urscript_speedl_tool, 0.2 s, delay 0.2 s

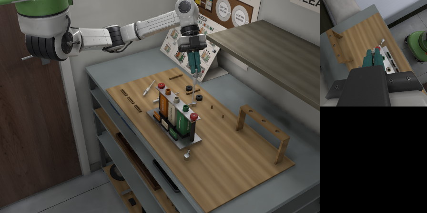R 132 618 1020, 14 77 -62, -98 1 -21, 8. Base. Camera 950, 0 61 79, 100 0 0

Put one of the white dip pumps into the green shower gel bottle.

speedl(in_tool([-0.032, 0.016, 0.014, 0.04, 0.03, -0.03]), a=5)
rq_move(255)
set_base([0.000, 0.000, 0.00])
